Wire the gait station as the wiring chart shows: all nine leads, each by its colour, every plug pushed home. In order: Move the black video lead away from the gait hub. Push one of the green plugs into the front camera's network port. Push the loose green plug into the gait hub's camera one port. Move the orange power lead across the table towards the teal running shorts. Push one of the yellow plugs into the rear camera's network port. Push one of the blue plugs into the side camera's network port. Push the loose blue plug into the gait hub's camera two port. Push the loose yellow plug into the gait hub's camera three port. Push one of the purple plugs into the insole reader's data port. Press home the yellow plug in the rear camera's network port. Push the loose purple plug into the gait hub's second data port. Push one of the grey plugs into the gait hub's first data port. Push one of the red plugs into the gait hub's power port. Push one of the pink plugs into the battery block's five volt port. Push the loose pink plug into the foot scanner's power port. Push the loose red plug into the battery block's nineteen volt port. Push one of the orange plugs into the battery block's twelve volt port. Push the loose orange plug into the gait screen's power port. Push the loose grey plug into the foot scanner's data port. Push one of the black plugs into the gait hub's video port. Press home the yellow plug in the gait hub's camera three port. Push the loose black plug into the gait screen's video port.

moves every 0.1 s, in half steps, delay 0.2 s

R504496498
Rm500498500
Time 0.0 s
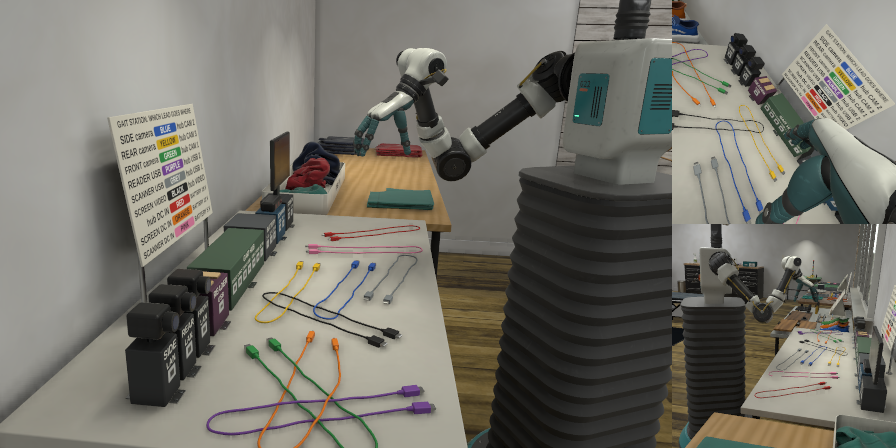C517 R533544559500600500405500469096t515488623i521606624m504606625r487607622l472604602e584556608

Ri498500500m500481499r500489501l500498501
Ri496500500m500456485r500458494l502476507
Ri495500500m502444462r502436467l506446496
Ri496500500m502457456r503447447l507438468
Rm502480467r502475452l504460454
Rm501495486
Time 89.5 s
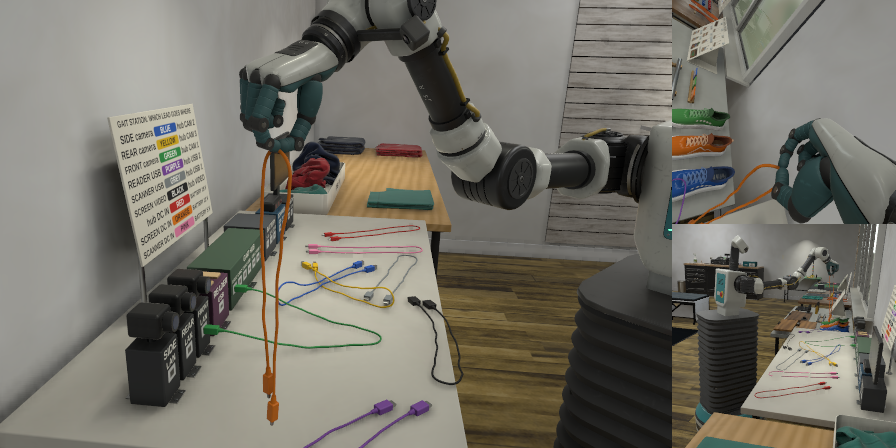C517 R484522396476597491435477428000t518536607i521549607m506545563r490542556l478542551e563534442

hold
hold
hold
hold
hold
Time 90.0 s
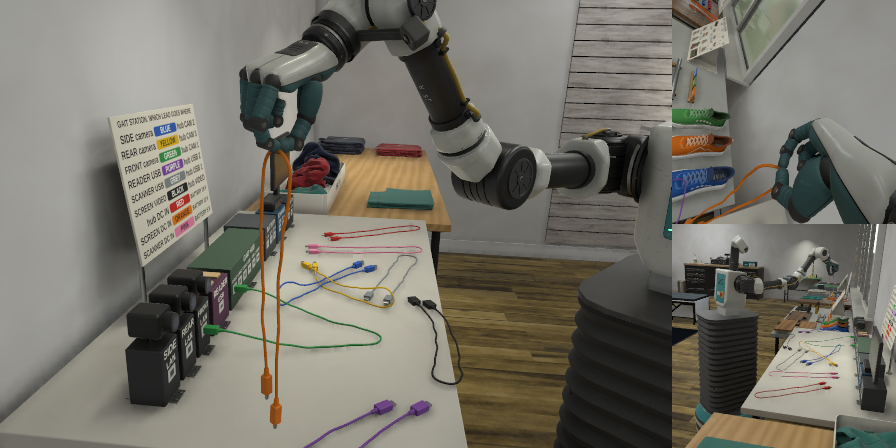C517 R484522396476597491435477428000t518536607i521549607m506545563r490542556l478542551e563534442

hold
hold
hold
hold
hold
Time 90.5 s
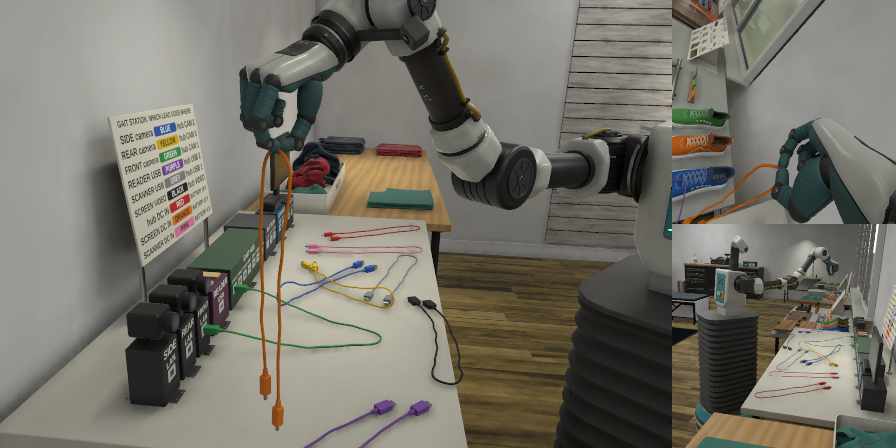C517 R484522396476597491435477428000t518536607i521549607m506545563r490542556l478542551e563534442

hold
R505494503501500503500
R517486523499500506500
R526476547497500514500
R532468562493500524500
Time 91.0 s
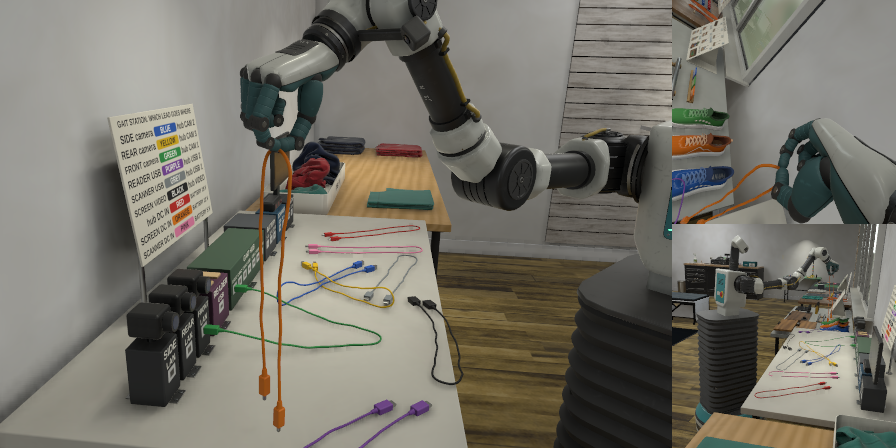C517 R485521397475596491435476428000t518536607i521549607m506545563r490542556l478542551e563534442

R534468565491500532500
R533470563491500527500
R531474555496500519500
R520480534499500511500
hold
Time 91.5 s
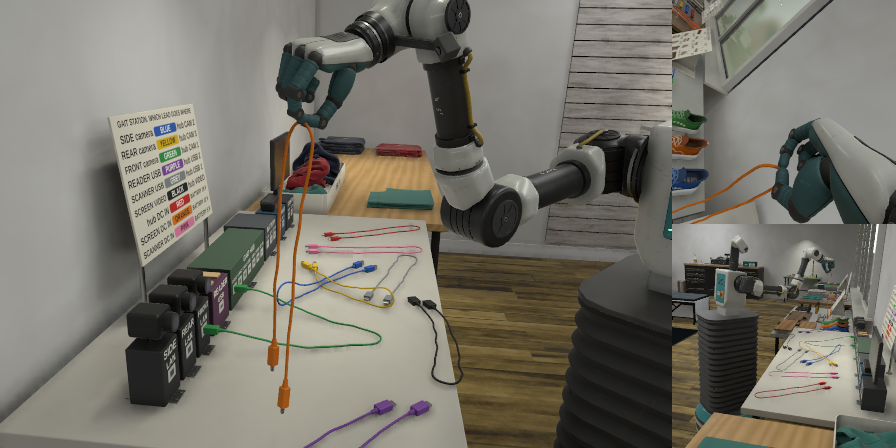C517 R492514413453587484443457430000t518536607i521549607m506545563r490542556l478542551e561551448

hold
hold
R504496500
B500498499
B498495494
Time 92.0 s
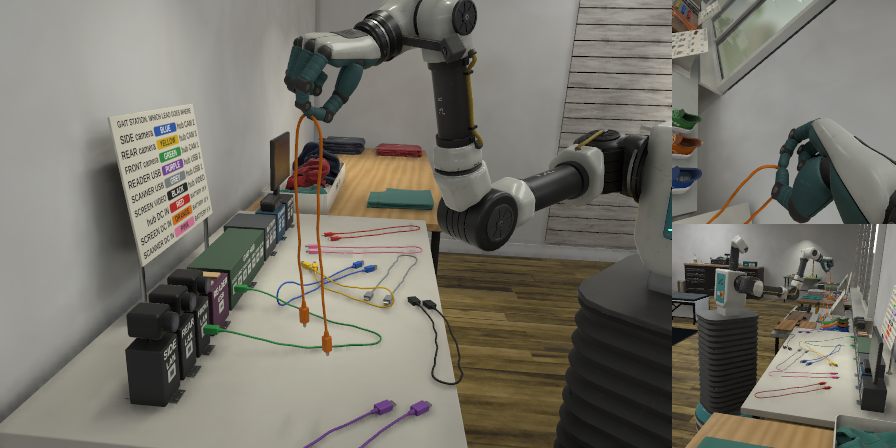C517 R492513415452586484444456430000t518536607i521549607m506545563r490542556l478542551e561552449

B497490488
B495484481
B494478475
B492473470
B490469464
